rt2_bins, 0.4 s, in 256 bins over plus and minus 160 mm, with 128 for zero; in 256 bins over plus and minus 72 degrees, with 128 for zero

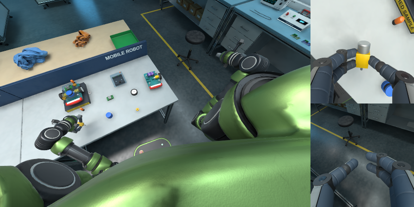R 446 -589 1191, 58 -58 -57, -71 -71 0, 14, tips 0 -16 146, 12 15 147, -12 14 147. L 416 394 960, 27 16 -95, 83 -54 15, 17, tips 0 18 144, 12 -16 146, -12 -16 146. Base. Camera 90 -21 1633, 41 -14 -90, -33 -94 0

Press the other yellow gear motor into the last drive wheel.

0 128 128 128 128 128 128 228 128 128 128 128 128 128 128 128 128 162 54 136 149 111 69 250 128 128 128 128 128 128 128 128 128 128 128 128
